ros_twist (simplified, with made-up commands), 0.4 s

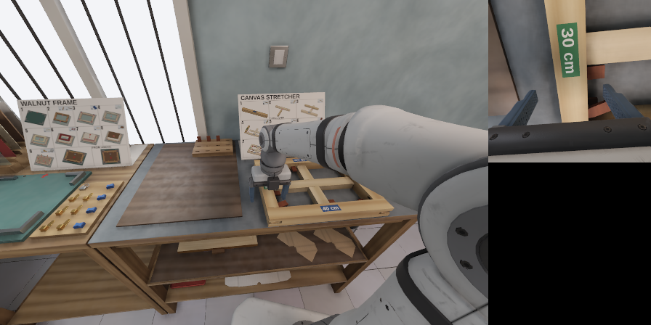R 393 154 36, 0 0 -100, 28 -96 0, 98. Base. Camera 9 166 461, 79 15 -60, 18 -98 0

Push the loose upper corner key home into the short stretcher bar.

twist: {linear: {x: -0.027, y: -0.015, z: -0.006}, angular: {x: 0.00, y: 0.00, z: 0.00}}
gripper: {position: 0.098}
cmd_vel: {linear: {x: 0.000, y: 0.000}, angular: {z: 0.000}}
